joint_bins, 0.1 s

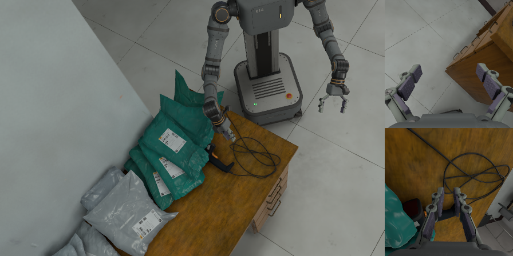R joints 36 24 85 35 -106 41, 606 -315 845, 26 20 -94, 58 75 32, 20. L joints 0 16 112 32 -64 -169, 568 199 771, 69 -32 -65, -7 -92 38, 106. Torso joints 595. Camera 1329 -263 2492, -44 -12 -89, 15 97 -21

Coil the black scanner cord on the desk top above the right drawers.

129 127 128 129 130 143 47 128 128 128 128 128 128 255 128
